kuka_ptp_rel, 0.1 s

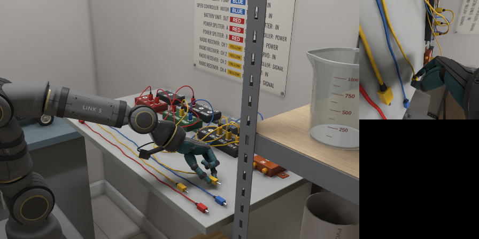R joints 3 -14 -28 120 -27 20 -34, 411 -272 24, 8 -69 -72, 99 10 1, 2, tips 13 28 104, 13 48 105, 5 36 60. Torso joints 323. Base. Camera -134 -864 511, 56 73 -39, 80 -61 0

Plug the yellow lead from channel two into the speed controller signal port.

PTP_REL {A1 -1.21, A2 -0.66, A3 0.80, A4 -3.54, A5 2.75, A6 5.81, A7 1.13}
GRIP(0.1)
SET_middle({middle_x 0.0, middle_y 0.0, middle_z -1.3})
